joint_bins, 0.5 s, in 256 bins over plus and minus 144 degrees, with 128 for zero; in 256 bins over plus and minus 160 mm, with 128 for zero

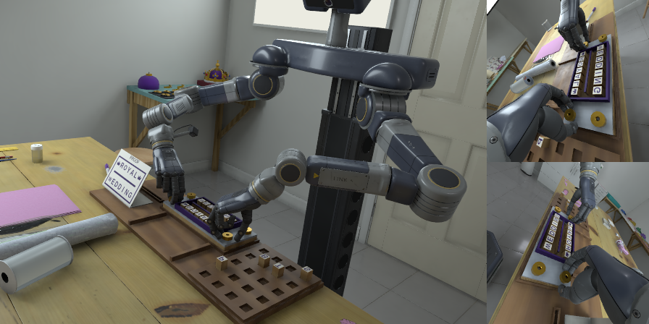R joints 59 70 -93 93 99 -59 -50, 462 -153 50, 1 5 -100, 25 97 6, 29, tips 14 24 125, 24 68 125, 6 68 126, -10 40 65, -21 39 59. L joints 55 68 -96 103 71 -50 -7, 464 95 50, 3 -5 -100, -57 82 -5, 27, tips 15 -26 124, 24 -68 125, 6 -68 125, -9 -40 61, -22 -40 55. Torso joints 487. Base. Camera 1062 742 530, -66 -69 -32, -74 66 10

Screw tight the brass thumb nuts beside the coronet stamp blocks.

110 131 133 106 139 100 88 69 129 131 128 128 127 128 129 125 128 128 128 129 128 127 129 119 115 131 137 85 100 184 70 128 128 128 128 128 128 128 130 128 128 128 131 129 129 130 128 128 128 128
